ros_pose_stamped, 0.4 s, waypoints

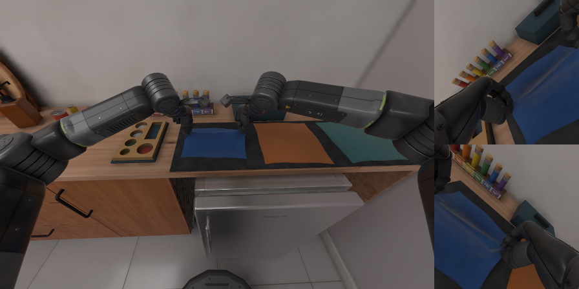R 599 -100 68, 0 0 -100, 99 12 0, 0, tips 17 38 123, 22 52 124, 7 48 126, -10 43 56, -22 42 51. L 591 114 67, 0 1 -100, -100 7 0, 0, tips 19 -40 122, 23 -53 124, 5 -42 123, -10 -43 56, -22 -42 51. Base. Head 0 36. Camera 148 0 413, 73 0 -68, 0 -100 0
right_pose: {position: {x: 0.5994, y: -0.0999, z: 0.0678}, orientation: {x: 0.663, y: 0.749, z: -0.001, w: 0.002}}
right_gripper: {position: 0.0000}
right_thumb: {thumb_x: 0.0166, thumb_y: 0.0383, thumb_z: 0.1232}
right_index: {index_x: 0.0223, index_y: 0.0517, index_z: 0.1242}
right_middle: {middle_x: 0.0068, middle_y: 0.0477, middle_z: 0.1256}
right_ring: {ring_x: -0.0101, ring_y: 0.0427, ring_z: 0.0557}
right_little: {little_x: -0.0220, little_y: 0.0418, little_z: 0.0508}
left_pose: {position: {x: 0.5910, y: 0.1143, z: 0.0674}, orientation: {x: -0.682, y: 0.731, z: 0.003, w: 0.002}}
left_gripper: {position: 0.0000}
left_thumb: {thumb_x: 0.0188, thumb_y: -0.0400, thumb_z: 0.1219}
left_index: {index_x: 0.0230, index_y: -0.0533, index_z: 0.1238}
left_middle: {middle_x: 0.0054, middle_y: -0.0419, middle_z: 0.1230}
left_ring: {ring_x: -0.0102, ring_y: -0.0427, ring_z: 0.0560}
left_little: {little_x: -0.0220, little_y: -0.0419, little_z: 0.0510}
base: {forward: 0.0000, left: 0.0000, turn_left: 0.000}
head: {pan: -0.001, tilt: 0.620}

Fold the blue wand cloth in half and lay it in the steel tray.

right_pose: {position: {x: 0.5992, y: -0.0997, z: 0.0801}, orientation: {x: 0.663, y: 0.749, z: -0.002, w: 0.002}}
right_thumb: {thumb_x: 0.0186, thumb_y: 0.0632, thumb_z: 0.1121}
right_index: {index_x: 0.0203, index_y: 0.0407, index_z: 0.1192}
right_middle: {middle_x: 0.0037, middle_y: 0.0330, middle_z: 0.1171}
right_ring: {ring_x: -0.0107, ring_y: 0.0422, ring_z: 0.0560}
right_little: {little_x: -0.0214, little_y: 0.0410, little_z: 0.0512}
left_pose: {position: {x: 0.5911, y: 0.1143, z: 0.0801}, orientation: {x: -0.682, y: 0.731, z: 0.004, w: 0.002}}
left_thumb: {thumb_x: 0.0178, thumb_y: -0.0581, thumb_z: 0.1136}
left_index: {index_x: 0.0214, index_y: -0.0434, index_z: 0.1194}
left_middle: {middle_x: 0.0045, middle_y: -0.0336, middle_z: 0.1175}
left_ring: {ring_x: -0.0106, ring_y: -0.0421, ring_z: 0.0561}
left_little: {little_x: -0.0214, little_y: -0.0416, little_z: 0.0510}
base: {forward: 0.0001, left: 0.0001, turn_left: 0.000}
head: {pan: 0.001, tilt: 0.620}
